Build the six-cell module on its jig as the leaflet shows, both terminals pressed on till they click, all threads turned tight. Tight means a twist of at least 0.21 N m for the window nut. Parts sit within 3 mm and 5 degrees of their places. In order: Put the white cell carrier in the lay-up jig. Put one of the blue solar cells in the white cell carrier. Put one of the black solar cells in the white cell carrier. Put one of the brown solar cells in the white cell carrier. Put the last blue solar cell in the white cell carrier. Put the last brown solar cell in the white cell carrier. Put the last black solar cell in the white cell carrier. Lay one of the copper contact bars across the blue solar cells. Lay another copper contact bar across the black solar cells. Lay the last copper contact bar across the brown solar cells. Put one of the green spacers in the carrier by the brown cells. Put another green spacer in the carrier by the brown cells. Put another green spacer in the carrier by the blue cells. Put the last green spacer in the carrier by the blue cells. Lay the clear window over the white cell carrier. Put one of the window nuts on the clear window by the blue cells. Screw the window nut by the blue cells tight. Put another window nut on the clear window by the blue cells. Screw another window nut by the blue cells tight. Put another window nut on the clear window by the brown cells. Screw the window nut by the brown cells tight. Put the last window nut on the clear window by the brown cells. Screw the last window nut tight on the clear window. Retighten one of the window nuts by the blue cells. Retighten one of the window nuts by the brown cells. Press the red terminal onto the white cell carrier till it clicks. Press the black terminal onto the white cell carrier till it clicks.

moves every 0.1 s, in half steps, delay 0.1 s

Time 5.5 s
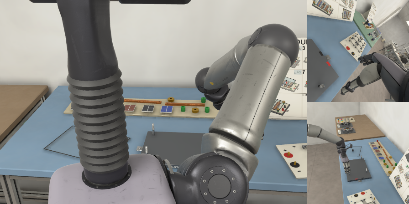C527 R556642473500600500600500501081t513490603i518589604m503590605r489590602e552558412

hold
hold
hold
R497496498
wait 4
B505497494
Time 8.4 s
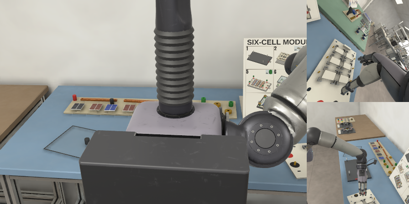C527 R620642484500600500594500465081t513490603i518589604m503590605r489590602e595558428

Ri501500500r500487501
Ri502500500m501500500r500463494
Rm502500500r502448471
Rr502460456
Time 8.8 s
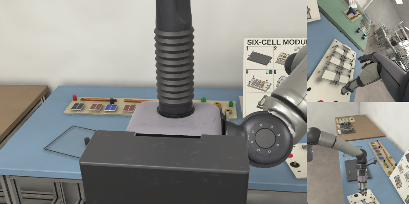C527 R620642484500600500594500465081t513490603i519589604m504590605r489551594e595558428

Rr502484464
Rr501497484
Rr500499494
Rt500502501i500498501m500497500r500500496
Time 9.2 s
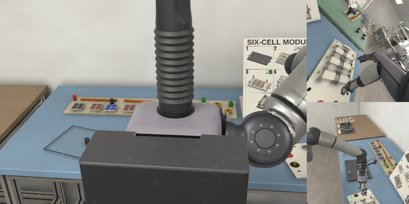C527 R620642484500600500594500465081t513489603i520589604m505590605r492534559e595558428

R498500499500514500500t500504501i500495501m500498500r500500497
R497500501500530500500t500501500i500498501
R497502501500556500500t500501500m500499500
R496504502500576500500
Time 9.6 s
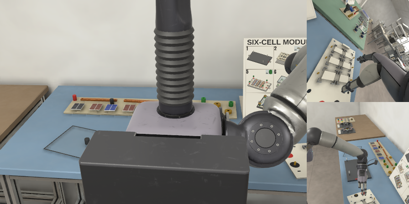C527 R620642484500600500589500454081t513492604i520587605m505588605r492534556e594559430

R496506502500594500500
R496508502500602500500
R496508502500606500500
R494506501500608500500
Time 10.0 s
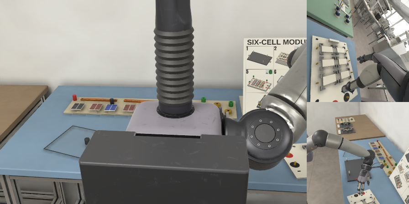C527 R620644484500600500547500412081t513492604i520587605m505587605r492534556e592565439

R494506501500608500500
R494506501500608500500
R496508502500608500500
R497508501500608500500
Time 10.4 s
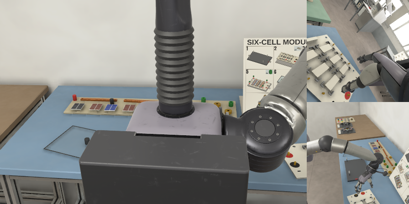C527 R619645485500600500498500400081t513492604i520587605m505587605r492534556e592575444

R497506501500608500500
R496506499500606500500
R496506499500606500500e536546476
R496506499500608500500e549542461
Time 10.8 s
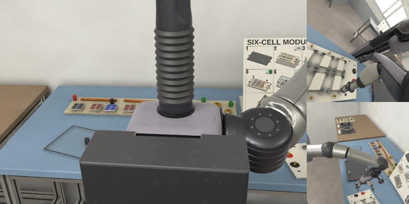C527 R619646485501600500443500418081t513492604i520587605m505587605r492534556e595583444

R497506501502608501500
R498506499502610501500e559524432
R497520501501604503500
R496536499499596502500e552530424
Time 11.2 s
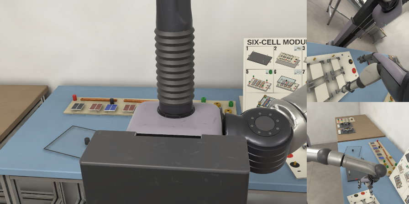C527 R619648485501600500407501462081t513492604i520587605m505587605r492534556e604587435

R497556501500572500500e540538442
R498570499500544500500e523540470
R498558499
R498536499
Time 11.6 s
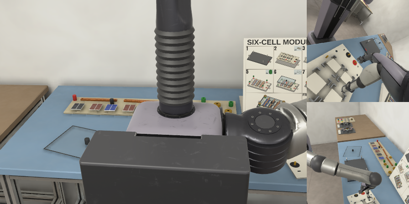C527 R619658485500600500400500493081t513492604i520587605m505587605r492534556e609592429

R497514501
hold
hold
hold
hold
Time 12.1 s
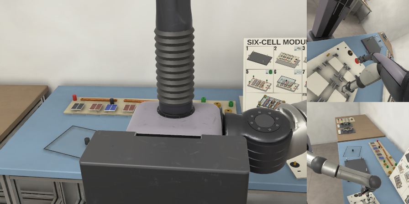C527 R619660486500600500400500494081t513492604i520587605m505587605r492534556e608593429

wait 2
R506510492
R515524486500502500500
R518542481e505532496
R516554484
R511550488
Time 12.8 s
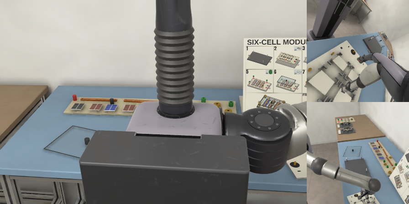C527 R621665484500600500400500494081t513492604i520587605m505587605r492534556e609597429

R505540493
R499524497
hold
hold
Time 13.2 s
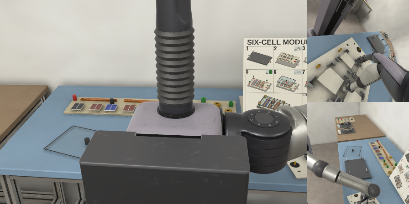C527 R622670483500600500400500495081t513492604i520587605m505587605r492534556e608600430

hold
hold
Rt500507500i500496500m500494500
hold
Rt500507501i500496500
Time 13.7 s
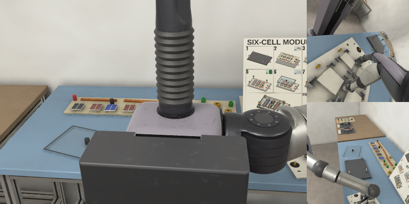C527 R622670483499600500400499495075t513496604i520583605m505585604r492534556e608600430

Rt500501501i500496500m500494501
Ri500495500m500493501
Ri501500500
Rt500501500i500501500
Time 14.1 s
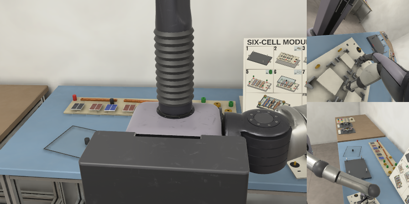C527 R622670483499600500400499494074t513495604i520581605m505582605r492534556e608600430

Rm500494500
Rt500501500
Rm500498500
Rt500509502i500496501m500496501r500500499
Rt500517502i500492501m500493501r500500497
Rt501522501i500490501m500489500
Rr500500497
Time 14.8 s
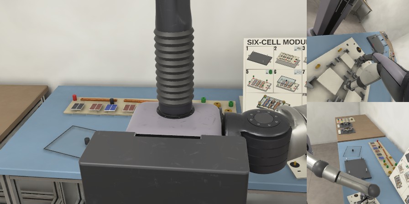C527 R622670483500600500400500495069t512498605i520580606m505580605r492534553e608600430

Rm500489500
Ri499490501r500500498
Rt501519501r500500498
hold
Rr500500498
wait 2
R498488499r500501499
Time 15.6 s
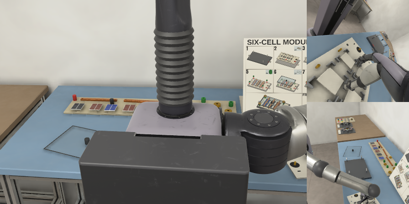C527 R622670483500600500400500495069t512498605i520580606m505580605r492534549e608600430

R498474499
R498452499
R496430499501500498500r500501499
R490410500501494498500
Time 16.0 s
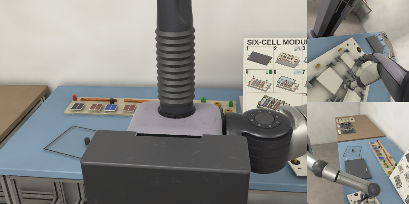C527 R622665483500600500400500495069t513498605i520580606m505580605r492535548e609597428

R480398501501486498500
R464402502501472498500
R449416504500458500500
R436442504498446499500
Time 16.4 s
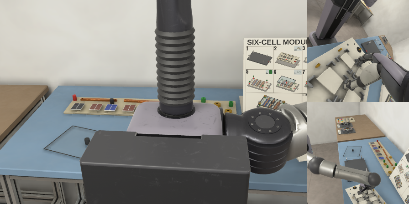C527 R618651483500600501401500483069t513498605i520580606m505580605r492535547e610591426

R431466505498440499500
R425484506498438499500
R425492506501438498500
R425494506500438500500
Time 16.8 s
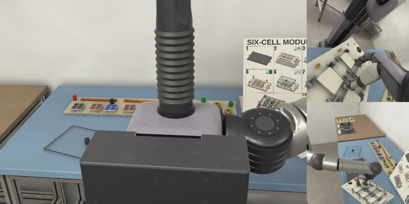C527 R607647485500600500412500452069t513498605i520580606m505580605r492535547e607588430

R426496505501438498500
R426496505500436500500e480496532
R426496505500436500500
R425496506500436500500
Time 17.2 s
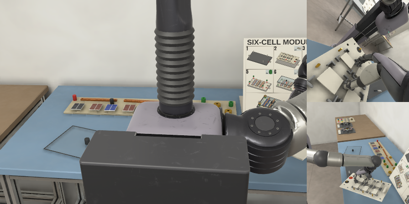C527 R595647486500600500437500423069t513498605i520580606m505580605r492535547e604586434

R425496506501438498500
R425496506501438498500
R426496505501438498500
R426494505500438500500
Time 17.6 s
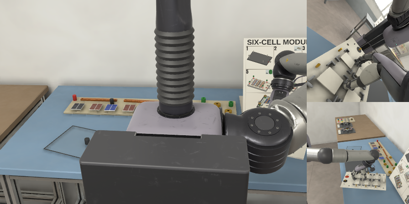C527 R585647487500600500462500407069t513498605i520580606m505580605r492535547e600585440

R426496505502438501500
R426496505502438501500t499519501r500501499
R425496506503438499500e458480536
R425494506501436498500e452476537
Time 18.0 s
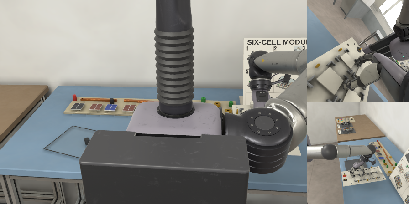C527 R574647488500600500495500400069t513498605i520580606m505580605r492536547e594583446

R425494506501436498500e448472537
R426496505500436500500e442466535
R426496505502438501500e441466532
R426496505502438501500
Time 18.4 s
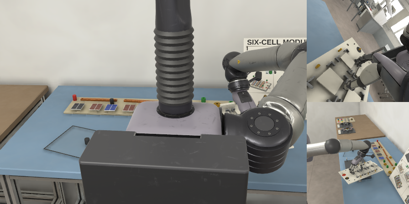C527 R562647490500600500529500404069t512498605i520580606m505580605r492536546e585578451

R426496505502438501500
R426496505500438500500
R426496505500438500500
R426496505500438500500
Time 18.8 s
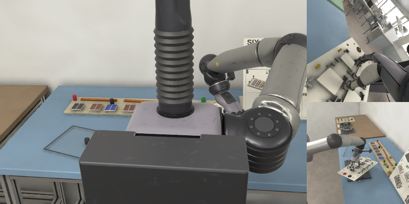C527 R551647491500600500559500420069t512498605i520580606m505580605r492536546e577576456

R426496505502438501500
R426496505502436501500
R426496505502436501500
R426496505502438501500
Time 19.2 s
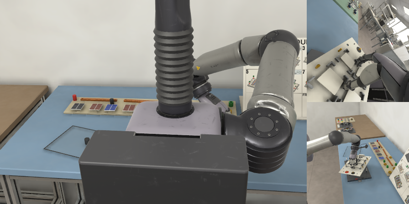C527 R540647492500600500583500444069t512498605i520580606m505580605r492536546e569574459

R426496505502440501500
R432496504502444501500
R440498502502450501500
R453502501502460501500
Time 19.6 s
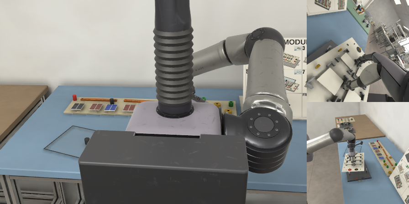C527 R529647493500600500596500473069t512498605i520580606m505580605r492536546e562573461

R466508501502470501500
R480508501
hold
hold
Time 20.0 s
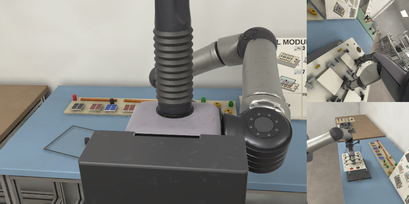C527 R525649494500600501599500485069t512498605i520580606m505580605r492536546e559573461

hold
R499496497499500502500
Rt501519501
hold
R498496499500500500500
hold
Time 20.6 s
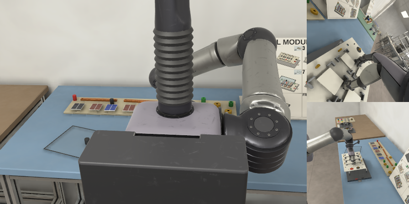C527 R525649493500600500599500486069t513498605i520580606m505580605r492536546e559574461

hold
hold
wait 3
R509506508
R517514521499500502500
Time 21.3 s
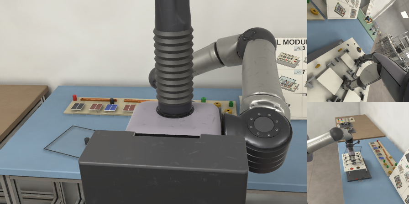C527 R525649494500600500599500486069t513498605i520580606m505580605r492536546e559574461

R526522530
R526524533
R520518524
R511512512
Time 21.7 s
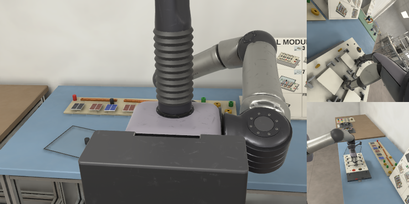C527 R529653498500600499599500486069t513498605i520580606m505580605r492536546e559577462

R502506504
R498506499
R498510499
R498512499
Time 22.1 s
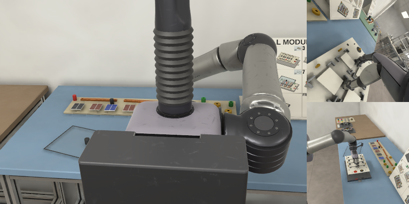C527 R530655499500600499599500486069t513498605i520580606m505580605r492536546e559578463

R498512499
R499510497
hold
hold
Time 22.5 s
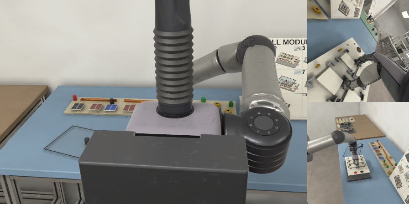C527 R530657499500600499599500486069t513498605i520580606m505580605r492536546e559579463

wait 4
R498496496
hold
hold
hold
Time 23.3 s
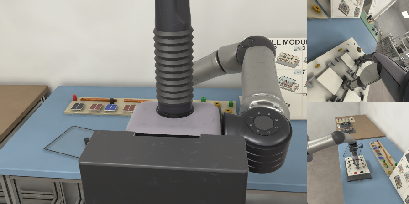C527 R530657499500600499599500486069t513498605i520580606m505580605r492536546e559579463

R499508497
R499520497
R499534497
R498542499
R498538499499500502500
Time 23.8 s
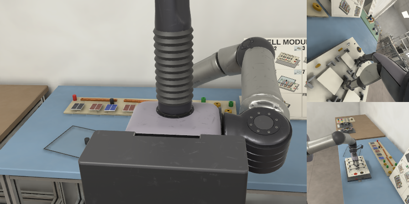C527 R530661499500600499599500486069t513498605i520580606m505580605r492536546e558582464

R498530499
hold
hold
hold
